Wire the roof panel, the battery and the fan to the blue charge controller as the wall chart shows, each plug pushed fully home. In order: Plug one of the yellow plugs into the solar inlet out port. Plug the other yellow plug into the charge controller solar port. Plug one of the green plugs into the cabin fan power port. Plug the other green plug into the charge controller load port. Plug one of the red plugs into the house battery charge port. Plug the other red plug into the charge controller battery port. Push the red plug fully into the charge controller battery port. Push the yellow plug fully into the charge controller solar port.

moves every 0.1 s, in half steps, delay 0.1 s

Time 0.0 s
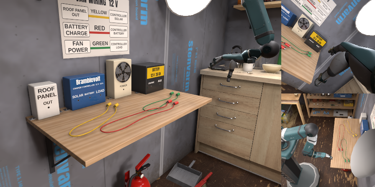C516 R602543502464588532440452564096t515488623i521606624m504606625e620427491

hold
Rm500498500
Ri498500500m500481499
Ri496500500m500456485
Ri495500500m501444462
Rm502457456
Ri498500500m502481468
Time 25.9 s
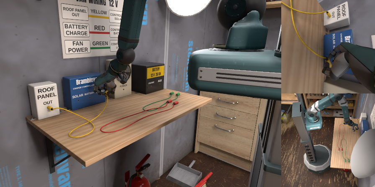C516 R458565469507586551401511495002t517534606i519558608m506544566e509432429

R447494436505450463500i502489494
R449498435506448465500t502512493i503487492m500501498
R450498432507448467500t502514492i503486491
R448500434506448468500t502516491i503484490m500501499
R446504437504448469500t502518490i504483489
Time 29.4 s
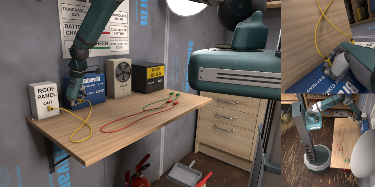C516 R432572464506577564452559434002t519534606i518558608m506545563e494451424

R491496508
hold
hold
R496496505t499509496i501490495
R500496500t499500500i500499500
Rt500497501i500502500
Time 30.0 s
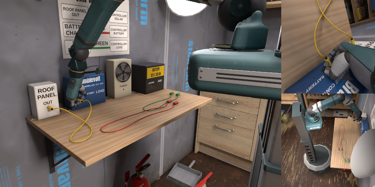C516 R432572464506576564452559435002t520535606i519558608m506545563e494451424

R497496499t500495501i500503500
Rt499494499i499508499m500499503
R501494494t499493501i499508498m500499507
R506484480500496500500t498497500i499506499m500498507
R514470463500494500500i500501499m500499507
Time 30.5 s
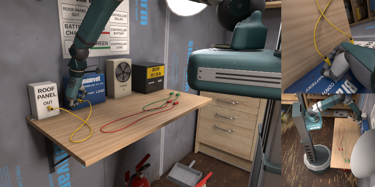C516 R431572464506577564452558435012t519528606i518566608m506544566e494450424

R535456451i500499500m500500505
R558448453499500503500
R584458487500516507500m500501502
R603476527500532512500
R612492557500544514500
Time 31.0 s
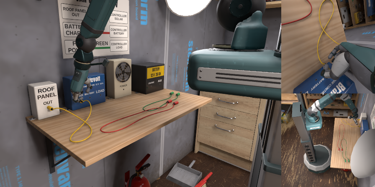C516 R445561456505576564447557437013t517527606i517567607m506544574e504432420

R610500568501548516500
R609502570502550518500
R610502572502550518500
R611500574502550518500
R611500574502550518500
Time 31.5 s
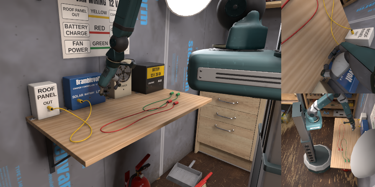C516 R471561471518578560420547463013t517527606i517567608m506544574e514426428

R611502574505552518500
R611502574505552518500
R613502573505552518500
R614502574506552520500
R616504573507552519500
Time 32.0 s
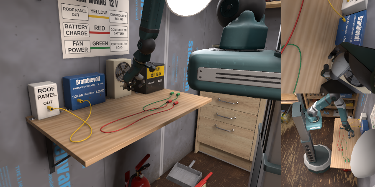C516 R498561488530581550406532505013t517527606i517567608m506544574e527425440

R614506574507550519500
R615512572509550518500
R615518572510550520500
R615524572512548519500
R612528571512546519500
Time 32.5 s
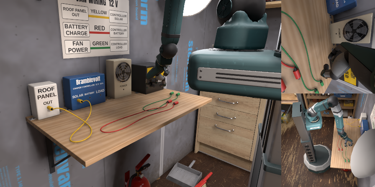C516 R529565507536584539415512552013t517527606i517567608m506544574e545430454

R606528565511542517500
R596524557510538515500
R576518544510528512500
R555514534508520509500
R529508519505510504500
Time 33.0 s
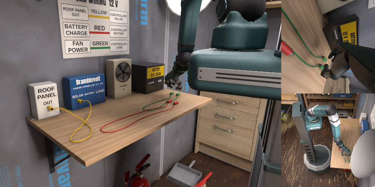C516 R550570520536587535435497576013t517527606i517567608m506544574e555438461

hold
R503500501
hold
hold
hold
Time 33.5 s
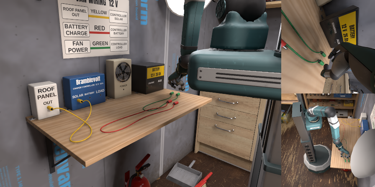C516 R554571523536586535438495578013t517527606i517567608m506544574e557440463

R504506507502500499500
R506512513
R509518518502500496500
R509522518502498496500
R509524513
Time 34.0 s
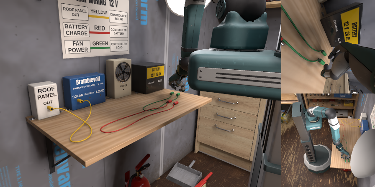C516 R556574526538585536438495578013t517527606i517567608m506544574e558444465

R504524507
R502520503
R502518499500500500500
R506514491
R510512486500502500500
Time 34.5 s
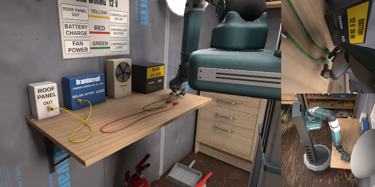C516 R556579527539585536438495578013t517527606i517567608m506544574e559448467

R510512486
R508514490
R504510495
hold
R500502500
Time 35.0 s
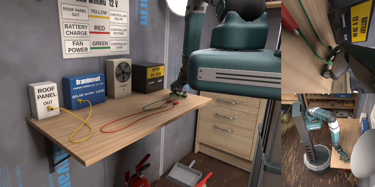C516 R558582524539585536439495579013t517527606i517567608m506544574e559450468

hold
hold
Rt501499501
Rt501504500i500495500
R502502503
R503504505
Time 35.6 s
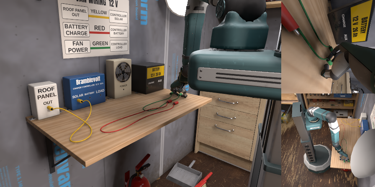C516 R558582524539585536439495579011t517528606i517565608m506544574e560450468

R503504505i501495500
Rt501502501i501495500
R501502502501500502500t501500501
Rt500496501i500495501
R502504499500500500500t501503499i501496498m500500499
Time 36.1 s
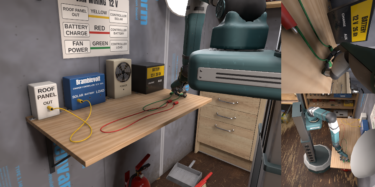C516 R559582525539585536439495579005t517532606i518560608m506544574e560450468

R502504499t502511495i502490494m500500497
R502502499t502519491i503486490
R500490500i503485490m500500497
R500468500t502518491i503483490m500500497
R494442499501496497500t502514493i503485491m500500497
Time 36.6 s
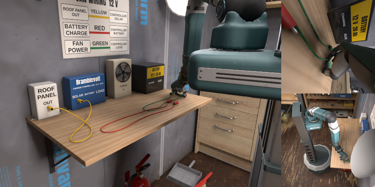C516 R559582525539585536439495579001t518534605i519558607m506544571e560450468

R480418491497488492500t501510496i502489494m500500497
R458418482493478485500t501506498i502492496m500500497
R432446472488464477500t501507497i502491495m500500497
R415476464486452471500t501510495i502489494m500500497
R408492464487448468500t501508496i502491495m500500497
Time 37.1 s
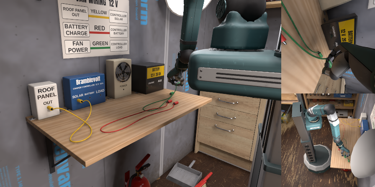C516 R551565521542582539428504569002t518534606i519558608m507544566e556434459

R407498462487446468500t501510495i502489493
R407500462488446470500t502512494i503487492m500501498
R406500460489446471500t502514493i502485491
R406500460489446471500t502516492i504484490
R407500462490444473500t502517490i504483488
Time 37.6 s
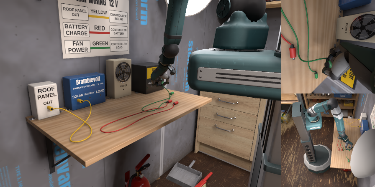C516 R526564511542574552409535522002t518534606i518558608m507545563e540429451

R407498462493444474500
R409498461493444474500
R408498459494444475500t502517491i504483489
R408500459494442475500
R407500462494442475500
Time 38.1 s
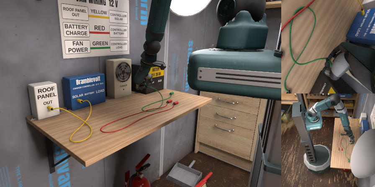C516 R503563502529569566421556475001t517535605i518558608m507545563e528429445

R407508469495446477500
R408524483495452482500
R416536499496464486500
R437538512497480492500
R462530515
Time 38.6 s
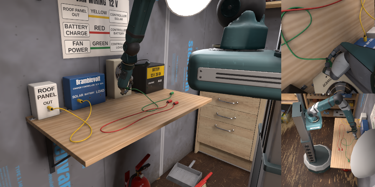C516 R480568499512569572448566445001t517535605i518558608m507545563e517438444

R484516508
Rt503516491
Rt503512494i503487492
Rt502508497i502491495m500501499
Rt502507497i502492495
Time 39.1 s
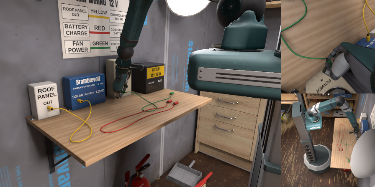C516 R477571500511569572449566445002t517535606i518558608m507545563e515441445

hold
Rm500499500
hold
hold
hold
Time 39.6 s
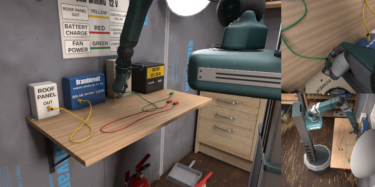C516 R477571500511569572449566445003t517534606i519558607m507545562e515441445

R508502512
R515502524502500499500
R524504534502500499500
R528504539503500498500
R528504539
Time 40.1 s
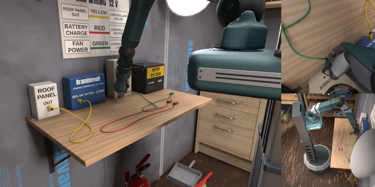C516 R480572504511568572449567445003t517534606i519558607m507545562e517442447

R522502538
R509502530502502499500
R498502523
R492500517
R492500510i500492497m500500501
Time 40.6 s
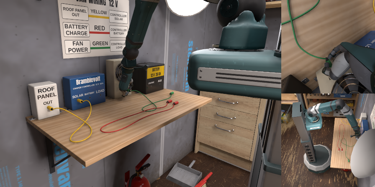C516 R483572513513567573450568447003t517533606i519558607m507545562e519445450

R493500507
R493500507
R493500507
R491498508
R490498511
